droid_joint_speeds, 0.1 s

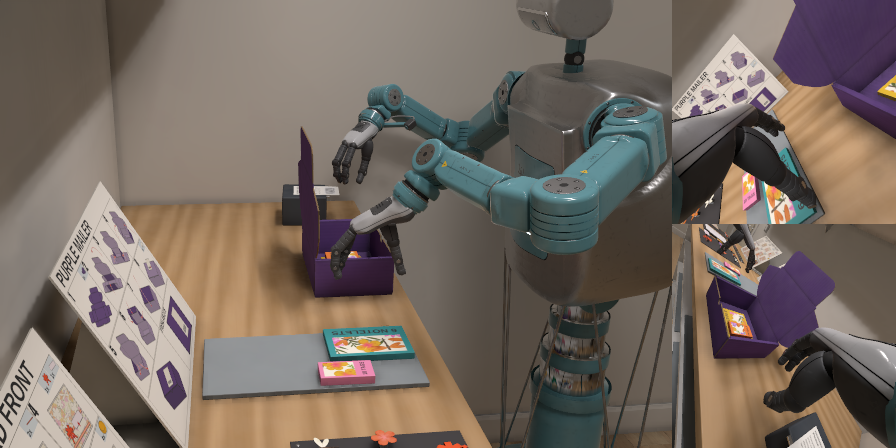R joints 11 54 13 121 80 -73 -19, 449 -318 143, 16 14 -98, 73 65 21, 46, tips 15 16 124, 21 77 126, 4 77 125. L joints 83 49 -82 123 43 -81 74, 502 174 113, 2 0 -100, -100 3 -2, 96, tips 15 10 124, 21 -102 125, 4 -104 126. Torso joints 275. Base. Camera 763 1418 627, -15 -93 -32, -99 15 2

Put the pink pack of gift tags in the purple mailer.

[-0.01, -0.01, -0.01, 0.00, -0.01, 0.01, -0.01, 0.52, 0.000, 0.000, 0.000, 0.000, 0.000, 0.000, 0.000, 0.000, 0.000, 0.03, 0.50, -0.14, -0.37, 0.17, 0.71, -0.53, 0.00, 0.000, 0.000, 0.000, 0.000, 0.000, 0.000, 0.000, 0.000, 0.000, 0.004, 0.000, 0.000, 0.00]
